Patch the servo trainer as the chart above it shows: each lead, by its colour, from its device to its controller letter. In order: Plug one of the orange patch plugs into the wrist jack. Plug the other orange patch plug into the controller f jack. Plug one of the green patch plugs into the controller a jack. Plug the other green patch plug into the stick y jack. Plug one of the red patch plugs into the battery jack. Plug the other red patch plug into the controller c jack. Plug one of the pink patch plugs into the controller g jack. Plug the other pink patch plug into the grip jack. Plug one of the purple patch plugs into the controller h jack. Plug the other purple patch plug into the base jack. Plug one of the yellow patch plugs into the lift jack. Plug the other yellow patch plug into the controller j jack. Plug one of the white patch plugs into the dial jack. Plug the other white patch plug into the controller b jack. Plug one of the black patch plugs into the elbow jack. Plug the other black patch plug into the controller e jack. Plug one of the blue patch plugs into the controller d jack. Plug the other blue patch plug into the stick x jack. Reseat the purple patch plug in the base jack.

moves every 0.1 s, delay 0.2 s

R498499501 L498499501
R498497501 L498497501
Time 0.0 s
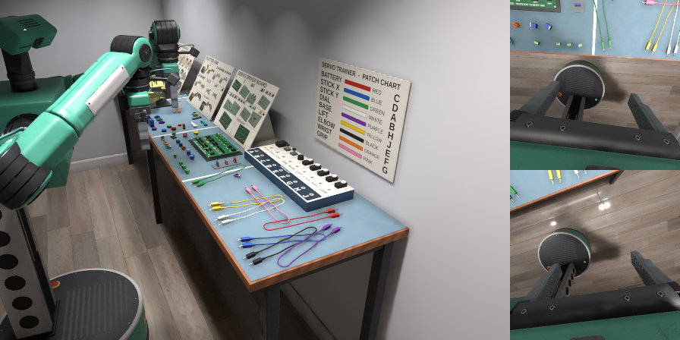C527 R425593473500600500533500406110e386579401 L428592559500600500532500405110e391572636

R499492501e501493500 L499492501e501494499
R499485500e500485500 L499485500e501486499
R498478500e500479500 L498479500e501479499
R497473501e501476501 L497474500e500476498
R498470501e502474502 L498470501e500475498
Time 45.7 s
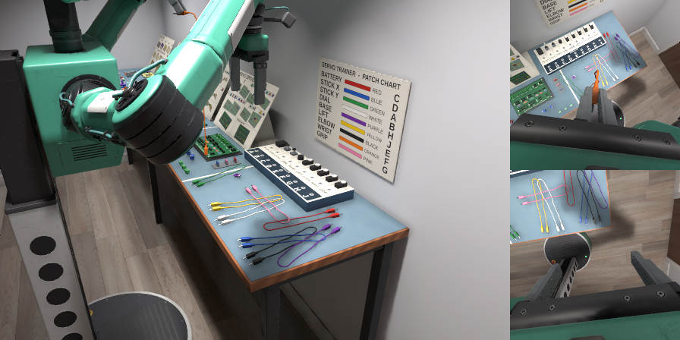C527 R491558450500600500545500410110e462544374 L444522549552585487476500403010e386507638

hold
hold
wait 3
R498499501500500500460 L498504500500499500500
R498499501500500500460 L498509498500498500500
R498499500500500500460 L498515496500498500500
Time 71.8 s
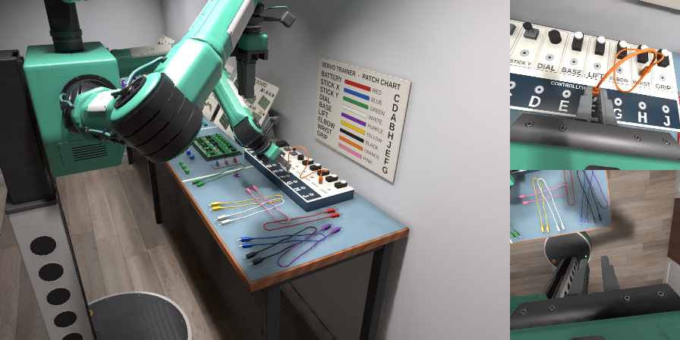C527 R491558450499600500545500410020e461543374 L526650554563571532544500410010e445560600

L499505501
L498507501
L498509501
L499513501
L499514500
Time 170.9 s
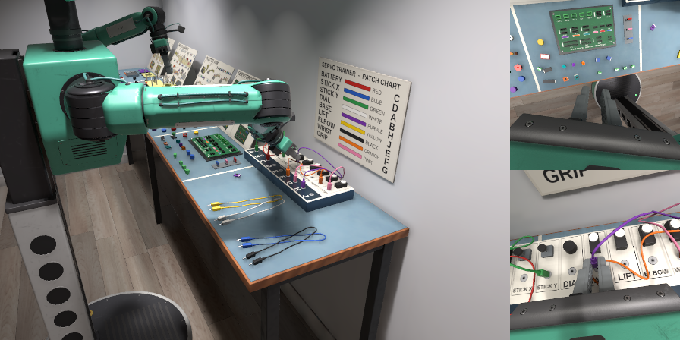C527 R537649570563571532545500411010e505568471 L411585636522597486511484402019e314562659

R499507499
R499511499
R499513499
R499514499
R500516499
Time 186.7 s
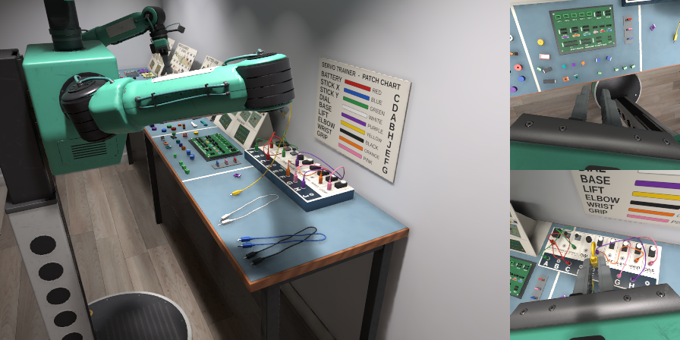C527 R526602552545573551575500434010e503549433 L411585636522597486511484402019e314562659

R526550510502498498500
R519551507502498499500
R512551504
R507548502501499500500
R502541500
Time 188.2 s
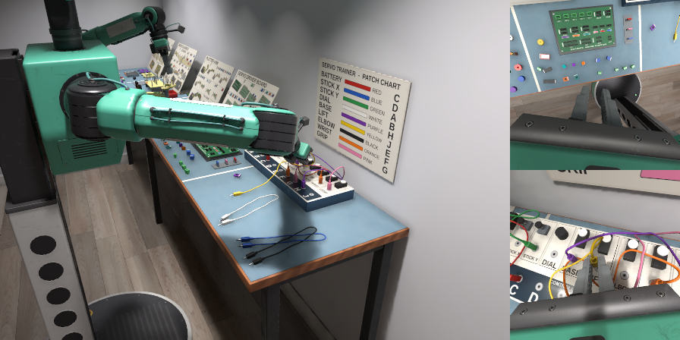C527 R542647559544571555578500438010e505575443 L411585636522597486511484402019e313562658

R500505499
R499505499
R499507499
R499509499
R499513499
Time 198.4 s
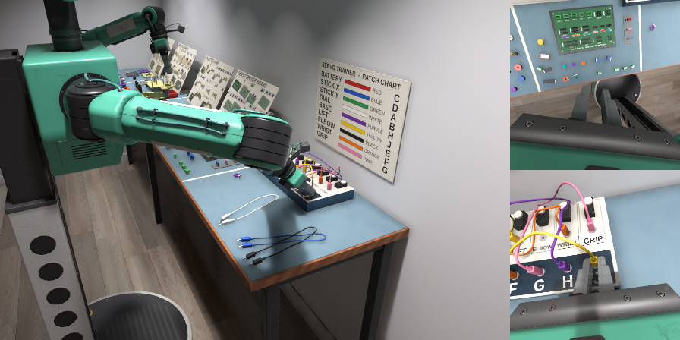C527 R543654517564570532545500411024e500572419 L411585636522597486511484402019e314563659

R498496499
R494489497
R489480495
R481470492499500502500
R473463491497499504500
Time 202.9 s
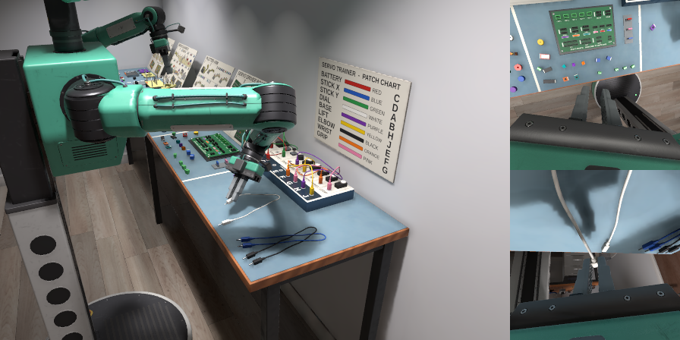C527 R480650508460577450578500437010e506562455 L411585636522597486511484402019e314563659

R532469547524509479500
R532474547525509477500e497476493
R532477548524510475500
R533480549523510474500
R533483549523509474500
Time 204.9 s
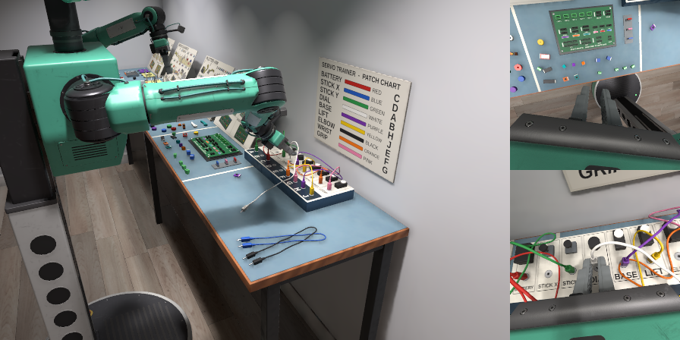C527 R531647581563571532545500411010e502563483 L411585636522597486511484402019e314563659

R500506499
R500506499
R500505499
R499505499
R499507499
R499509499
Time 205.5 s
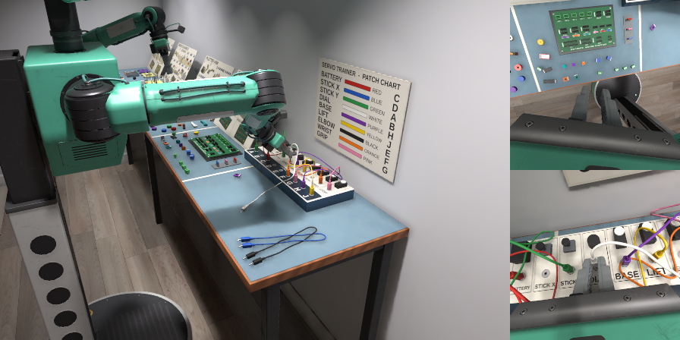C527 R531650581563571532545500411010e502565484 L411585636522597486511484402019e314563659

R499512499
R499514499
R499516499
R499513499
R499512498
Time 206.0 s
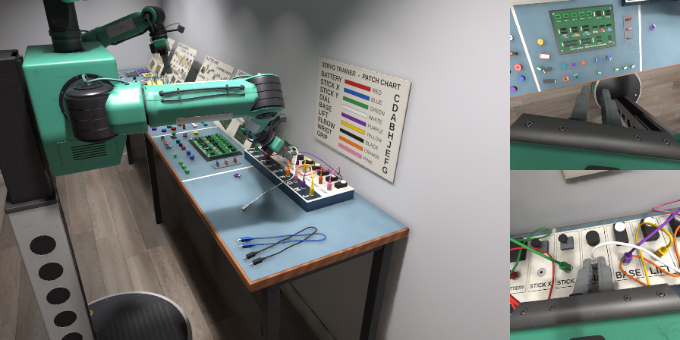C527 R531654581565569532545499411010e501568485 L411585635522597486511484402019e314563659

R500507498499500503500
R499503498
R499502499
hold
hold
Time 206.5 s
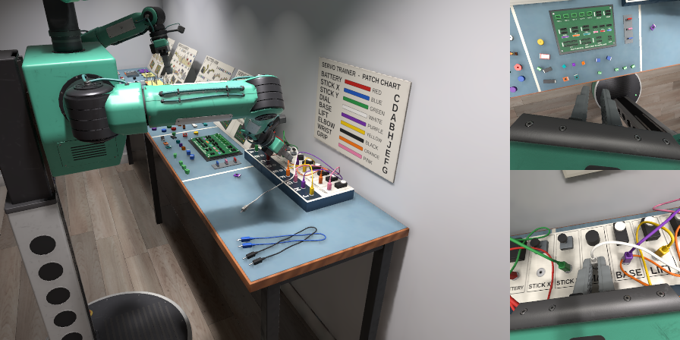C527 R531654581564570532545500411010e501568485 L411585636522597486511484402019e314563659

hold
R499502499500500501514
R499502499500500501509
hold
hold
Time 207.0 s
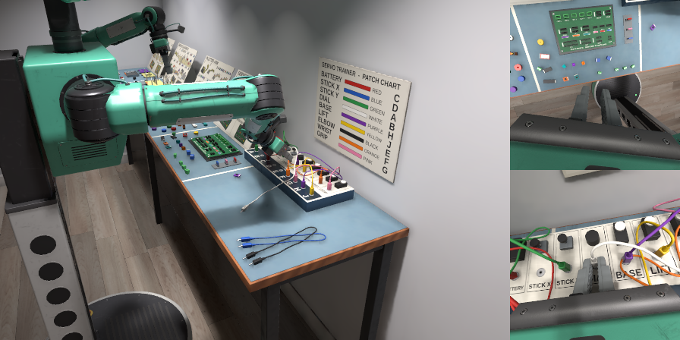C527 R531654581564570532545500411022e501568485 L411585636522597486511484402019e314563659

R499496497
R495488495
R490479492
R484469485499499502500
R479462476498498504500
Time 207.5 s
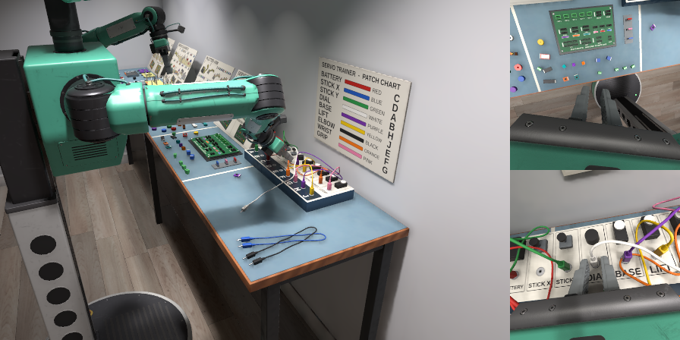C527 R530651580563571532545500411019e502565483 L411585636522597486511484402019e314563659

R476461465493495512500
R474466457487492521500
R476474455483490526500
R476484457482489528500
R477493458480488528500
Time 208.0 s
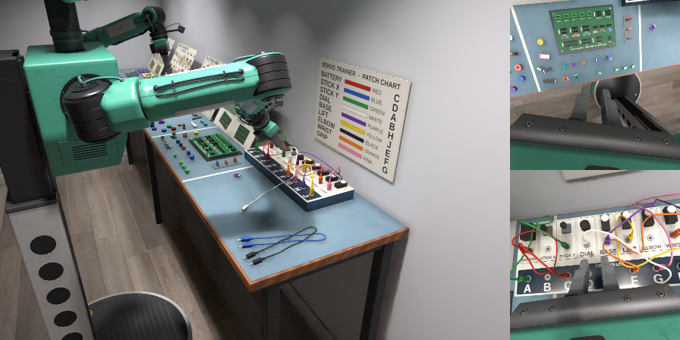C527 R518634565545586527552499415019e503546466 L411585636522597486511484402019e314563659

R477499458478488527500
R477505458477488527500
R477509458476488526500
R477515458475487524500
R478519460474487523500e501519524
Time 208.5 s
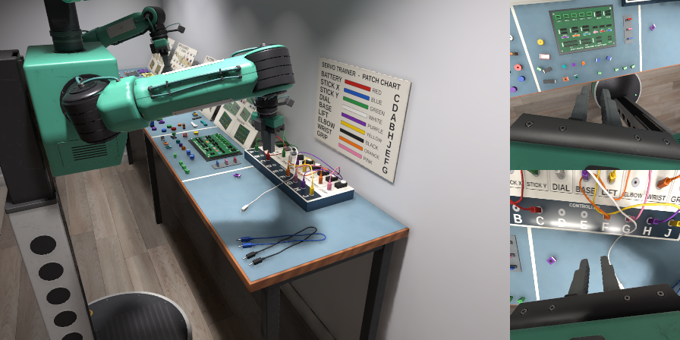C527 R507633544496600496570500428019e504548459 L411585636522597486511484402019e314563659

R478525461472488522500
R478529463473489519500
R480535466478491515500
R484536471484493510500
R489532480491496505500
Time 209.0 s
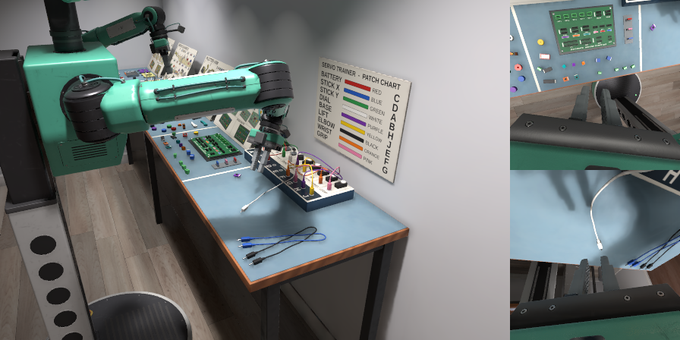C527 R496645525467579449583500445019e505561471 L411585636522597486511484402019e314563659

R493524489
R497513495
R499504497500500500500
hold
hold
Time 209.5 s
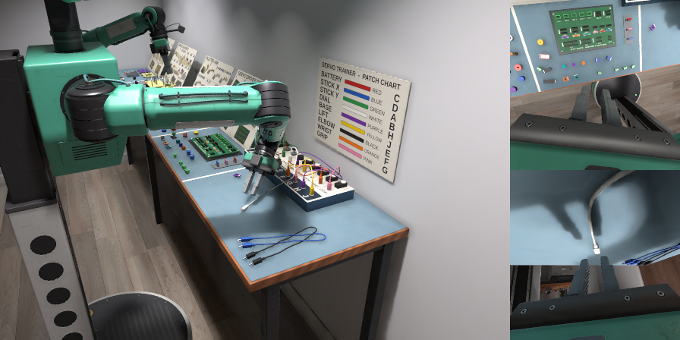C527 R492657518464571439586500449019e504569473 L411585636522597486511484402019e314563659

R498503493
R496508488500499500500e501502495
R494513484e501504495 Le502499501
R494515486e500506496
R495514489 Le500495500
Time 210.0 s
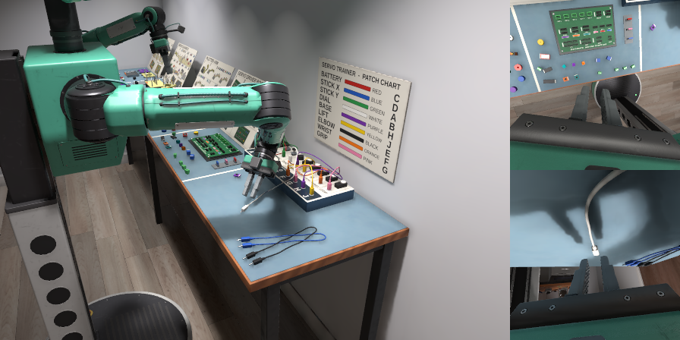C527 R491660515464570439586500450019e505570471 L411585636522597486511484402019e314564659

R496514492
R498507496
R500500499501500500481
hold
hold
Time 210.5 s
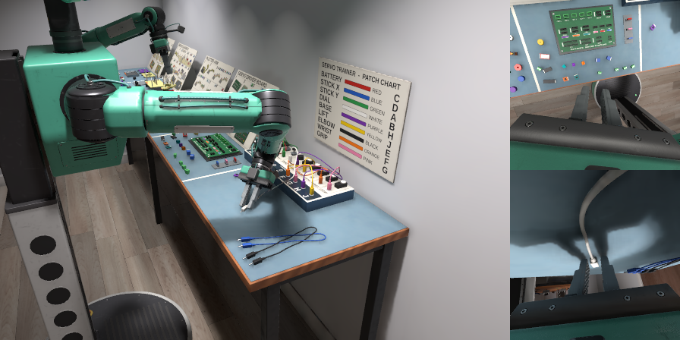C527 R489665511464570439586500450019e505573470 L411585636522597486511484402019e314563659

hold
R499499498
R499493499
R499486499e500488502
R499475500e501482499 Le502499501
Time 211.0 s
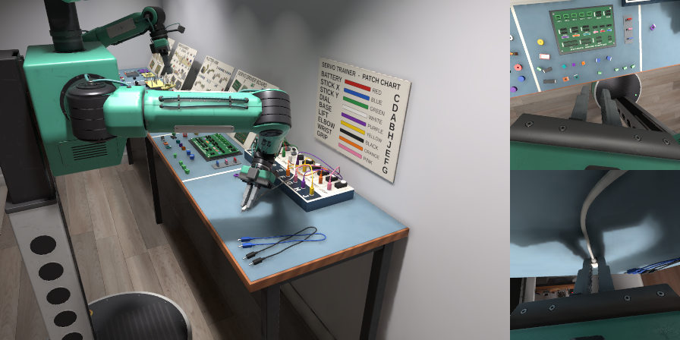C527 R489665511464571439586500450010e505572469 L411585636522597486511484402019e314563659

R499464501
R498453503502501498500
R498442505505502497500
R496438509510505494500e498457477
R494437514515507491500e496456472
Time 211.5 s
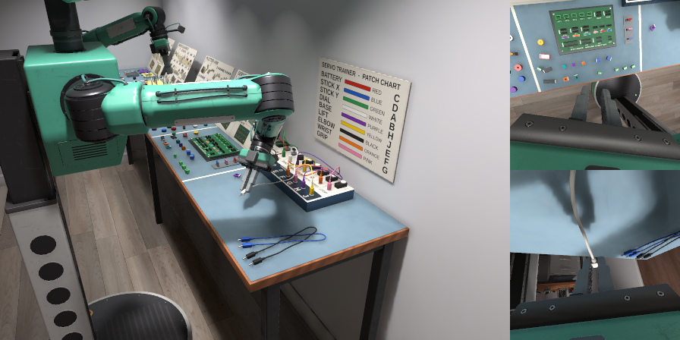C527 R488645513466574442586500449010e505559464 L411585636522597486511484402019e314563659

R493438521518508489500e493457475
R491442526519508488500
R490451535518509487500
R490460544517509487500
R490470551517508486500e492477517
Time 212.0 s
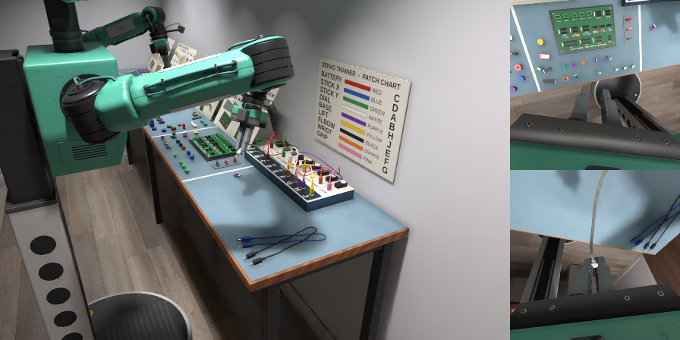C527 R485615525478593471578500437010e502538452 L411585636522597486511484402019e314563659

R492478555518508484500e491478523
R497489559518509483500e491483530
R503497561517509483500e492489536
R511503561517508483500e491492540
R517507560517508482500
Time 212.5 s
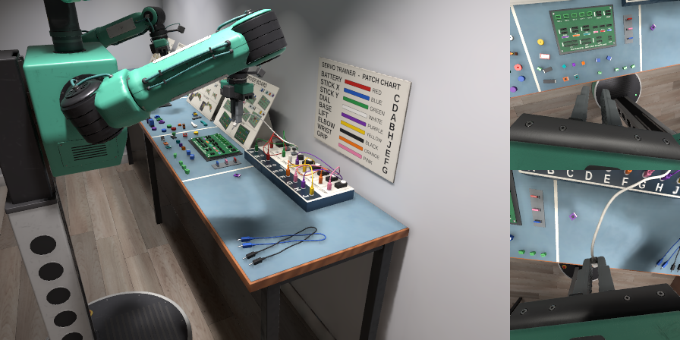C527 R482605555503600502567499426010e497528466 L411585636522597486511484402019e314563659

R523512558516508482500
R526516554514508481500
R529524548514508481500
R528531541514508480500
R525539531512508480500
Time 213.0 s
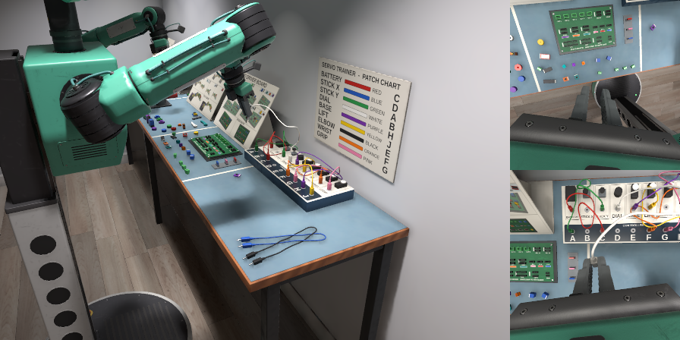C527 R494612584536590524555500417010e492528487 L411585636522597486511484402019e314563659

R520544522510507482500
R514548513508505486500
R510549507506503490500e496536526
R505544501
R502535499
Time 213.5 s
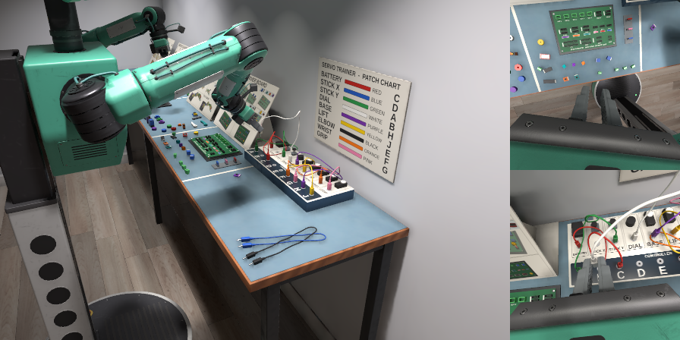C527 R504635596562572532545500411010e489543505 L411585636522597486511484402019e314563659

R500525497
R500517497
R499508498
hold
hold
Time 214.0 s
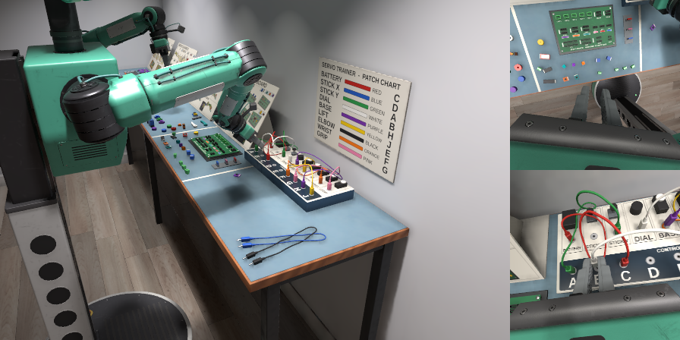C527 R505647596563571532545500411010e489551508 L411585636522597486511484402019e314563659

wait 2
R500502499
R500505499e503513499
R500505499e505517497
R501504498e504515498
R500505498e502513500
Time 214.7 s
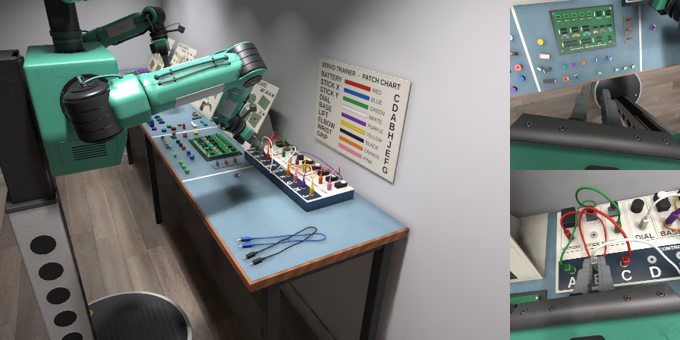C527 R504649596563571532545500411010e490555507 L411585636522597486511484402019e314563659

R499507499e500510502
R499509499
R499512499
R499514499
R499515499
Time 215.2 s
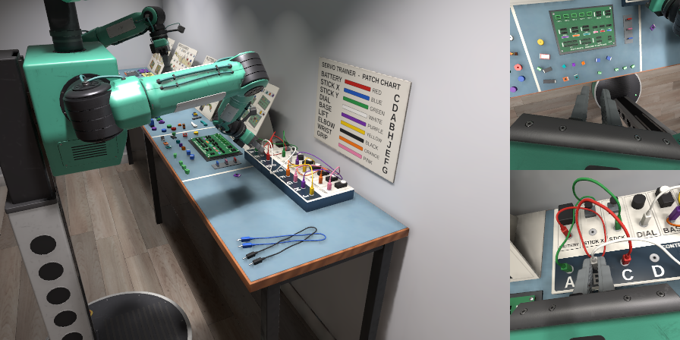C527 R505652596563570532545500411010e490559507 L411585636522597486511484402019e314563659

R499512499
R499511499499500502500
R499507499
R499502499
R499501499
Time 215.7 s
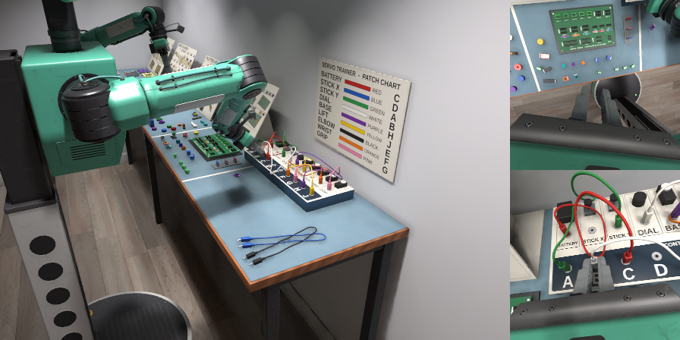C527 R505653596565569532545500411010e490560508 L411585635522597486511484402019e314563659

hold
hold
hold
R499501499500500501515
R499501499500500501509
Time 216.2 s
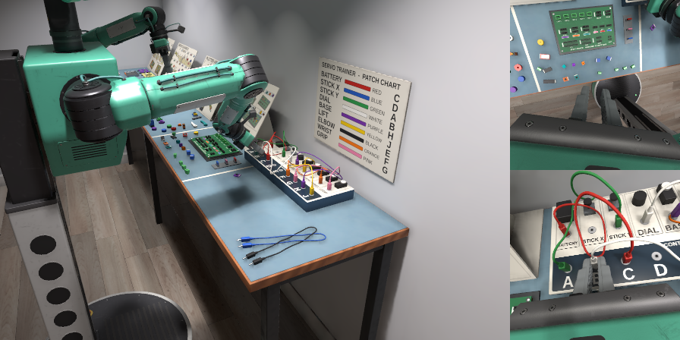C527 R505653596564570532545500410010e490560507 L411585636522597486511484402019e314563659

hold
hold
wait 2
R499498498
R496489494
R492480489
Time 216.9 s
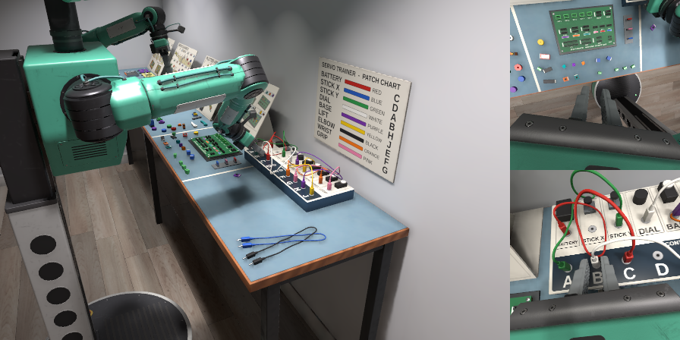C527 R505654596563571532545500411019e490560507 L411585636522597486511484402019e314563659

R490471480
R489468469499500502500
R492467455497501505500
R495469443495503509500
R498475436493504515500
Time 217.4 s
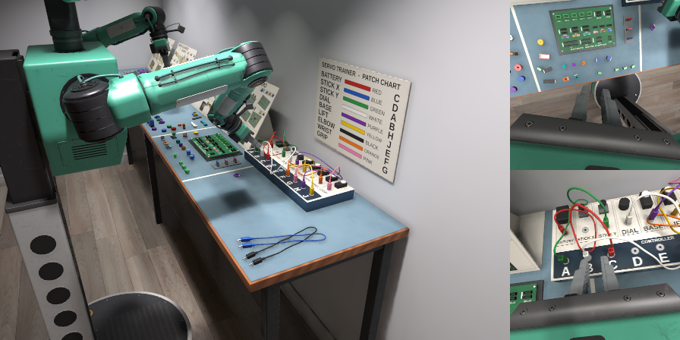C527 R500640584561573530545500411019e494547497 L411585636522597486511484402019e314563659

R499481432490505521500
R501488430488506526500
R502491430488506529500
R502496430488506530500
R502499429488507530500
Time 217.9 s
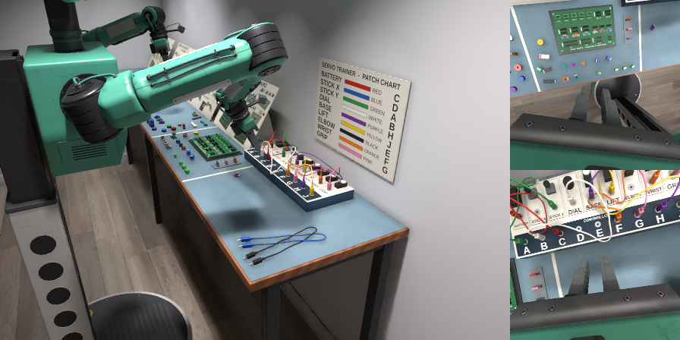C527 R499631550531594512537500407019e501536464 L411585636522597486511484402019e314563659

R502503429489507530500e502517441
R502506429490507531500e500522445
R501510430490506531500e498525449
R501513430491506531500e497529457
R501517431492506531500e496531463
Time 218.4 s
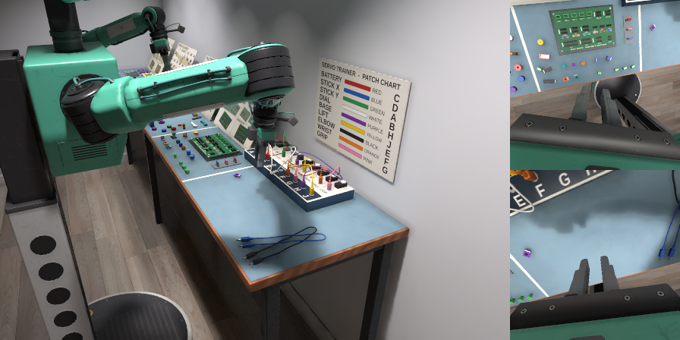C527 R500633514478597494526500404019e502545433 L411585636522597486511484402019e314563659

R500520432493506530500e495530468
R498526435494505525500
R497529441495504519500e492535471
R495531451497502513500e492532476
R494531463498501507500
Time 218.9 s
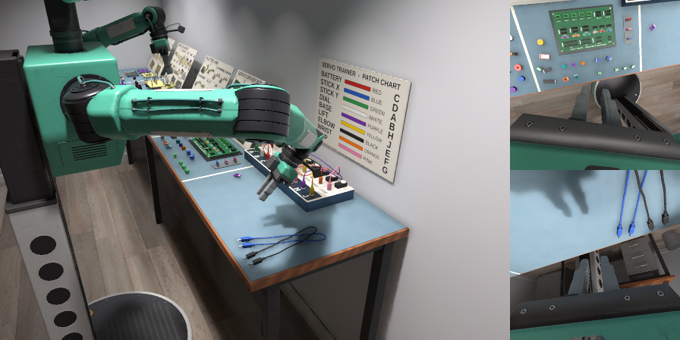C527 R499645482436576489517500402019e498560414 L411585636522597486511484402019e314563659

R494527478499500503500
R496520489
R498512496
hold
hold
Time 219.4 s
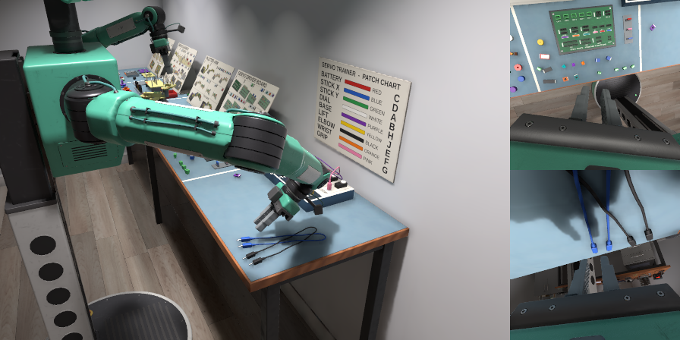C527 R497657471430571488516500401019e496568410 L411585636522597486511484402019e314563659

R499499499
R498500499
R493503498
R487507498
R484513497
R484516497
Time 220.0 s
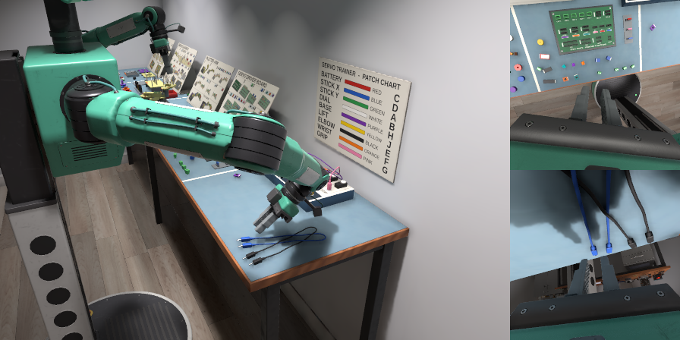C527 R496658470430571488517500401019e496569409 L411585636522597486511484402019e314563659

R487516497e498512497
R492512498e498515498
R496506499e499508499
R498502500500500500481
R499500500
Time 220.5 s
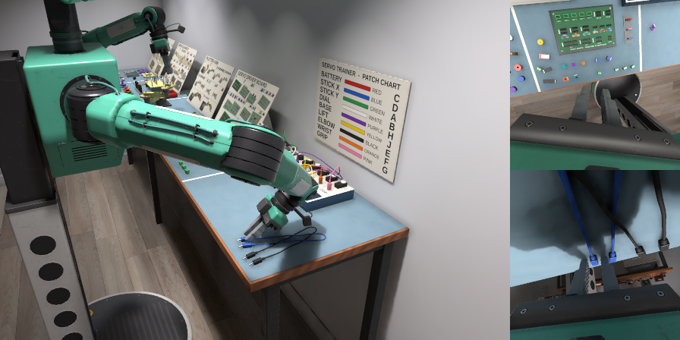C527 R490665469430571488517500401019e495574407 L411585636522597486511484402019e314563659

hold
hold
R499499498
R501491498
R504481497
R509471493500497500500
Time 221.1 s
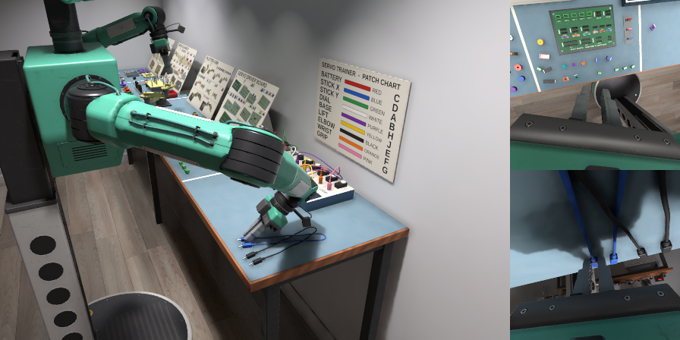C527 R490665469430571488517500401010e495574407 L411585636522597486511484402019e314563659

R514468487500495500500
R519471480500492500500
R522478473500489501500
R524488468500488501500e499493498
R524497466500488500500e500495500
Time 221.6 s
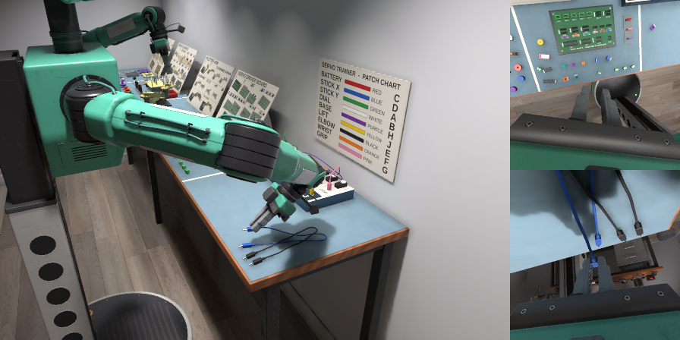C527 R496651463432571483525500403010e492568403 L411585636522597486511484402019e314563659

R522508466499488499500e502498502
R519517468499488499500e502506505
R513525474499490500500e504510507
R507530480500494500500
R502527488500497499500
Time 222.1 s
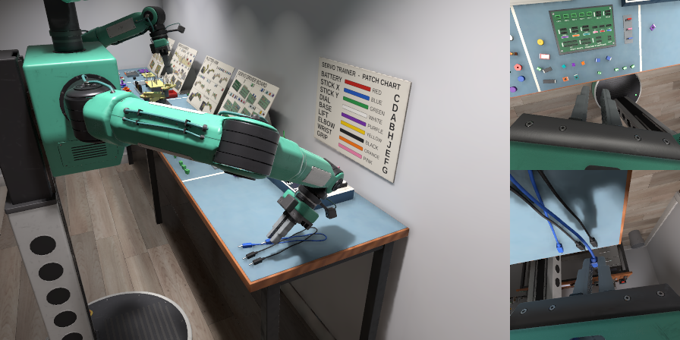C527 R508654446436571469544500410010e492569403 L411585636522597486511484402019e314563659

R499519494
R499510498
R499503500500500500514
R499499500500500500509
R499499500
